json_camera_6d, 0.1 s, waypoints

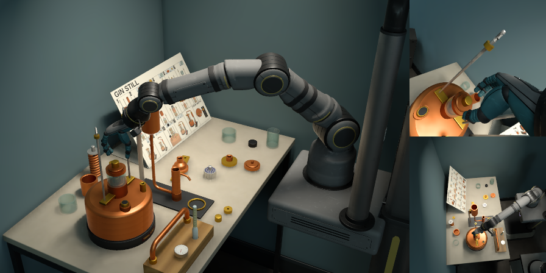R -244 46 1494, 0 85 53, -94 -17 29, 44, tips 13 10 105, 18 67 106, 3 66 105. Base. Camera 1841, 0 -85 -53
{"arm": {"position": [-0.244, 0.046, 1.494], "rotation": [-0.335, 0.495, -0.801, -0.942, -0.174, 0.286], "gripper": 0.044, "thumb": [0.013, 0.010, 0.105], "index": [0.018, 0.067, 0.106], "middle": [0.003, 0.066, 0.105]}, "base": [0.000, 0.000, 0.000]}

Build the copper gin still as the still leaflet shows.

{"arm": {"position": [-0.177, 0.047, 1.480], "rotation": [-0.501, 0.455, -0.736, -0.865, -0.264, 0.426], "gripper": 0.081, "thumb": [0.012, -0.011, 0.103], "index": [0.018, 0.086, 0.105], "middle": [0.003, 0.089, 0.105]}, "base": [-0.001, 0.001, 0.000]}
